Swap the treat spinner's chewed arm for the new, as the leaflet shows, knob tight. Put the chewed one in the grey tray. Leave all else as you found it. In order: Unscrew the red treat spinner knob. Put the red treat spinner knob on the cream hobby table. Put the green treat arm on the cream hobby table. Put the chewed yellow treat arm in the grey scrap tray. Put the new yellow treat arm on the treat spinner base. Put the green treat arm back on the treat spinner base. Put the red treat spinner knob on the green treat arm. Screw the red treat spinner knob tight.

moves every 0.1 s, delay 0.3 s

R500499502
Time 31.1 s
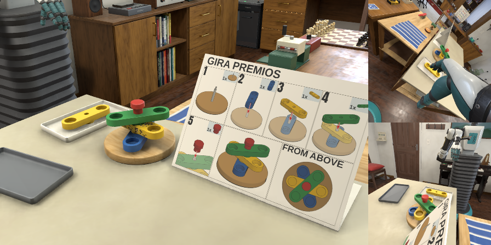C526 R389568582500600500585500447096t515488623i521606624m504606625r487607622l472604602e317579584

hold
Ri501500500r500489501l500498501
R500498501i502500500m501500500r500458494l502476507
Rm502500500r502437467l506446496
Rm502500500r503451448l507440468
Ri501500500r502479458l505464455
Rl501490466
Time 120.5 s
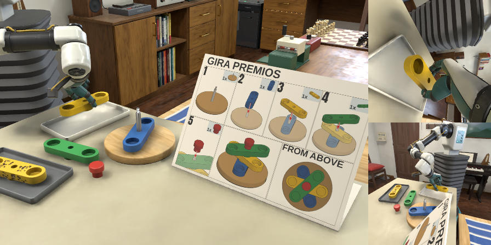C526 R423616528534585540424500565045t515517624i524577626m506576625r490541558l479540552e351557497

R512488490500518500500r499502499l500501499
R516486486500520500500
R519485484500521500500
R521484483500520500500
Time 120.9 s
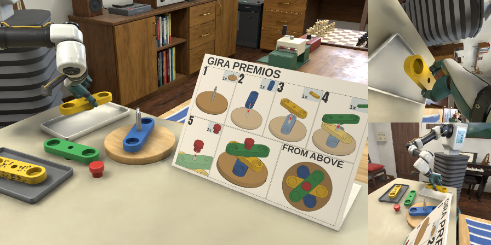C526 R427614524541585532438500578045t515517624i524577626m506576625r490542556l478541551e349549492

R521483482500520500500
R523482481500520500500
R523482480500520500500
R524482480500520500500
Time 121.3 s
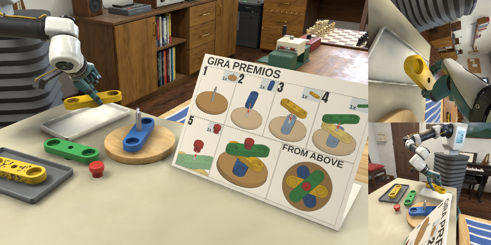C526 R435608517548586519463500593045t515517624i524577626m506576625r490543556l478542550e350539488

R525482480499521500500
R525483480499521499500
R524484481500520499500
R524484480500520500500
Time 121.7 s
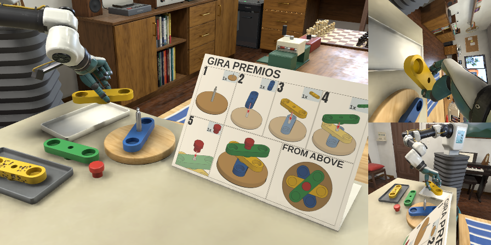C526 R445602507551586505490500600045t515517624i524577626m506576625r490543556l478542550e351532486

R524485481500520500500
R524486482499520500500
R523488483499520500500
R523491483499521500500
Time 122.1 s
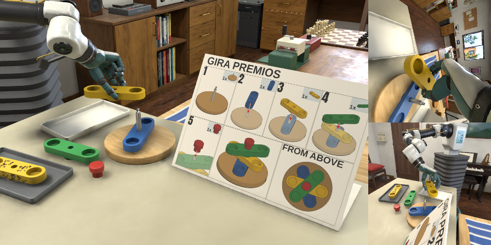C526 R455596498550586490519500598045t515517624i524577626m506576625r490543556l478542550e352533487

R521494484499521499500
R519498487499520499500
R516501489499519500500
R511505493500517500500
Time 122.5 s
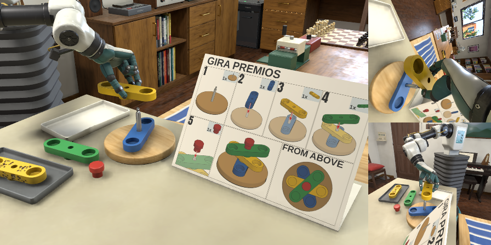C526 R464593490545586476546501589045t515517624i524577626m506576625r490543556l478542550e355542490

R506507497500513500500
R502505500499507499500
Rt500524495
hold
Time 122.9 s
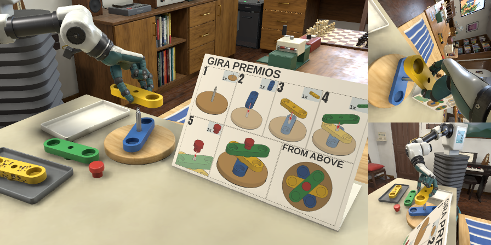C526 R469595486538586467565500576045t515517624i524577626m506576625r490543556l478542550e358552496

hold
R499500501
R499502500500500501500
R499504500
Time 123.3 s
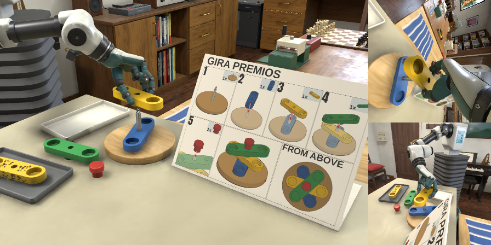C526 R469595486538586465567500574045t514517624i524576626m506576625r490543556l478542550e358553496

R499504501
R499504501
R499504501
R499504501
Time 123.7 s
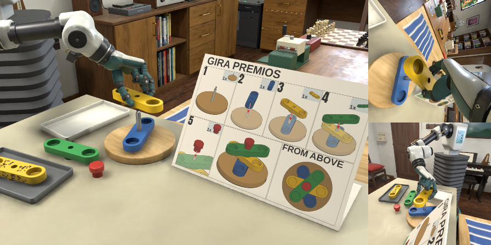C526 R469598486537586466567501574045t514517624i524576626m506576625r490543556l478542550e358554497

R499504501
R499504501
R500504501
R500504501
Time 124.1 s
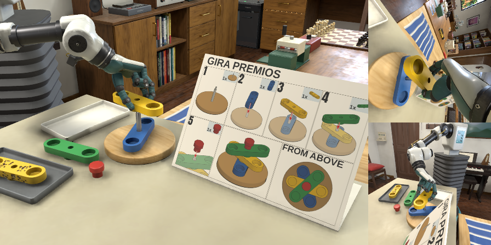C526 R469600486537586465567501574045t514517624i524576626m506576625r490543556l478542550e358556498

R499504501
R499504501
R499505501
R499505501
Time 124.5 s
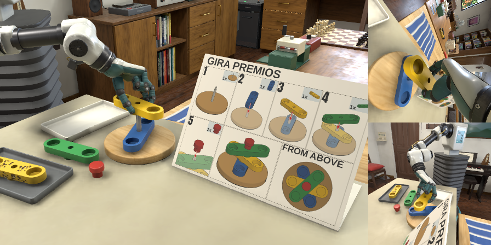C526 R469602486537586465567501574045t514517624i524576626m506576625r490543556l478542550e359557499

R499504501
R499504501
R499504501t502524495
R499504501
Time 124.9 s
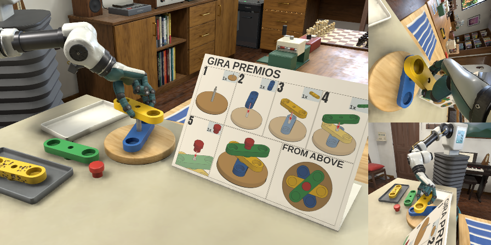C526 R469605486537586465567501574045t514517624i524576626m506576625r490543556l478542550e359559500

R499504501
R499504501
R499504501
R499504501
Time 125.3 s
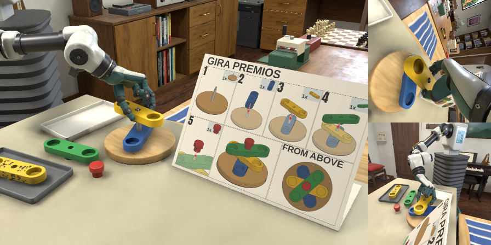C526 R469608486537586465567501574045t515517625i524576626m506576625r490543556l478542550e359560501

R499504501
R499504501
R499504501
R499504501
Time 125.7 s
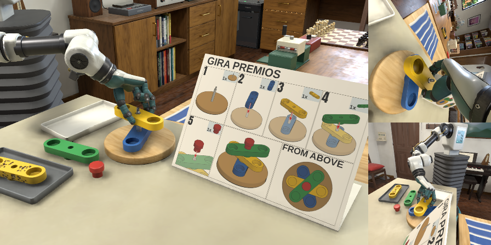C526 R469610486537586465567501574045t515517625i524576626m506576625r490543556l478542550e360561502

R499504501
R499504501
R499504501
R499505501
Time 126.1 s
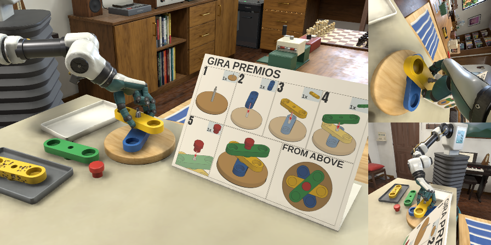C526 R469613486537586466567501574045t515517625i524576626m506576625r490543556l478542550e360563504

R499505501
R499504501
R499503501
hold
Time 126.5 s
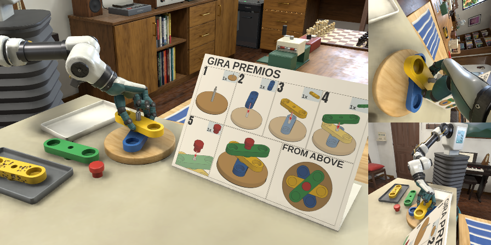C526 R469615486537586466567501574045t515517625i524576626m506576625r490543556l478542550e361564505

hold
Rt501516497i499492499m500492498
Rt500504500i500498500m500498500
Rt500498500i500502500m500501500
Rt500497500i500504500m500503500
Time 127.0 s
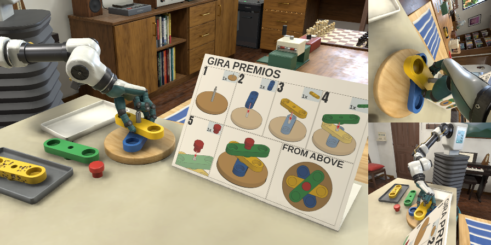C526 R469616486537586465567501574047t515516625i524577626m506577626r489543555l478542550e361564505

Rt500494500i500506500m500506500r500499501l500500501
Rt500492500i500507500m500509500r500498505l501497503
Rt500495500m500506500l500499504
Rm500502500r501498509l501498504
R499494501t500498500i500502500m500502500r500500507l501500505
R499481501i500502500r500500507
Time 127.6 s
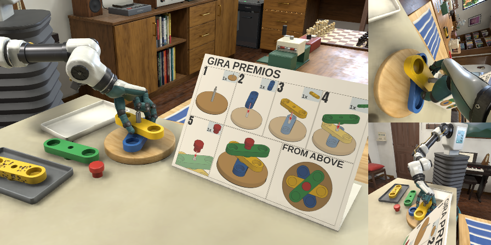C526 R469616485537586466567501574063t515508625i524585626m506586626r490541559l478540553e361564505

R499467501500501500500r500500503l500500503
R499460501501504499500r500499500
R498462500503508497500l500500501
R496473500505512496500r500500499
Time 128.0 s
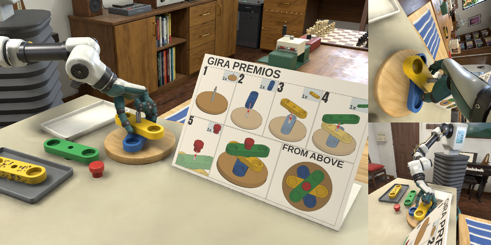C526 R469612486537586465567501574066t515506625i524587626m506587626r490541567l479539558e359562502

R495484500507515495500
R494491500508517495500
R492494499508517494500
R491495499508517494500
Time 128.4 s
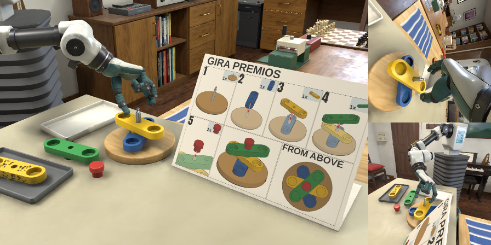C526 R468600485536587465576495565066t514506625i524587626m506588625r490540567l478539559e354554496

R490497499508517494500
R489498499508518494500
R488499499508517495500
R488499499508517495500
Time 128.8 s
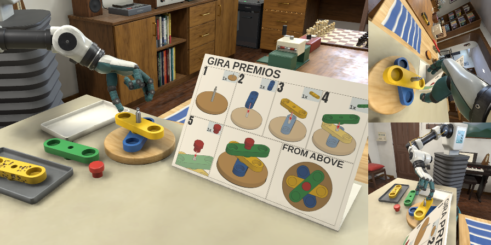C526 R465598484535588467588482544066t514506625i524587626m506588625r490540567l478539559e347551493

R488500498508518494500
R487501498508518494500
R487502498508517494500
R487502498508517495500
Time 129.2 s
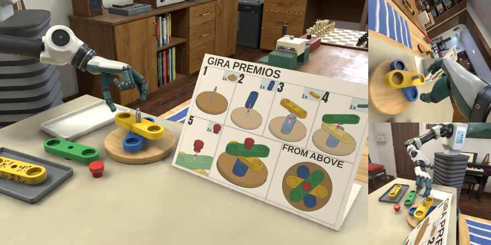C526 R460598484533589468594472519066t514506625i524587626m506588625r490540567l478539559e342549492

R486503498508518495500
R487503498508517494500
R487503498508517494500
R486503497508517494500
